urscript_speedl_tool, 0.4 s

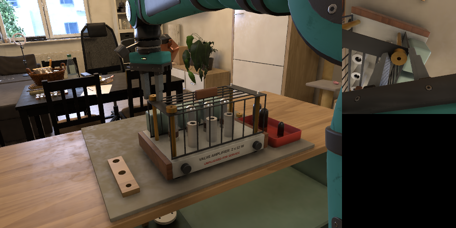R -62 186 663, 0 100 0, -83 0 56, 34. Camera 399, -2 35 94, 100 6 0

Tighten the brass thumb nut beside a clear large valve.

speedl(in_tool([-0.001, -0.001, 0.002, -0.01, 0.00, -2.10]), a=5)
rq_move(176)
